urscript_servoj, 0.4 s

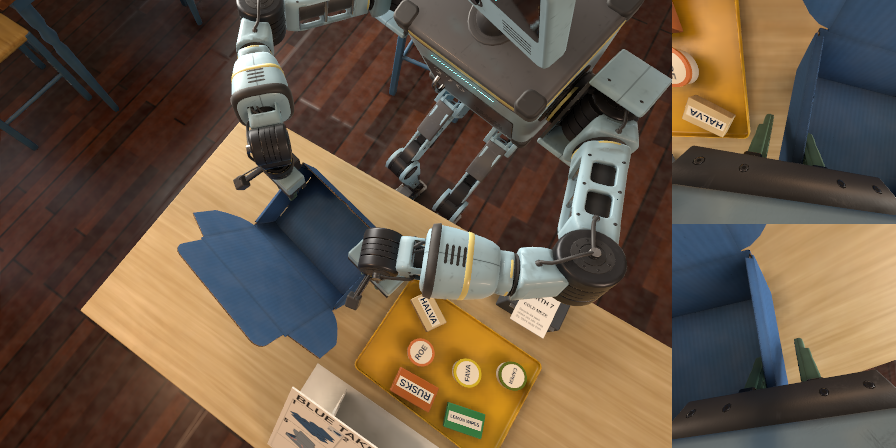R joints 126 29 -94 87 94 -88 58, 566 -144 88, 0 0 -100, 0 -100 0, 29. L joints 132 28 -104 86 100 -82 56, 572 146 89, 1 0 -100, -1 -100 0, 29. Torso joints 350. Base. Camera 734 229 946, -21 -25 -94, -72 69 -2
servoj([2.1952, 0.5101, -1.6464, 1.5245, 1.6483, -1.5407, 1.0120]) # right
rq_move(187) # right
servoj([2.3086, 0.4934, -1.8133, 1.5086, 1.7489, -1.4300, 0.9693]) # left
rq_move(187) # left
set_torso([0.350])
set_base([0.000, 0.000, 0.0000])

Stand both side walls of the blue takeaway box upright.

servoj([2.1925, 0.5547, -1.6612, 1.6293, 1.5700, -1.4937, 1.0759]) # right
rq_move(191) # right
servoj([2.3143, 0.5419, -1.8262, 1.6127, 1.6712, -1.3734, 1.0429]) # left
rq_move(190) # left
set_base([0.000, 0.000, -0.0001])
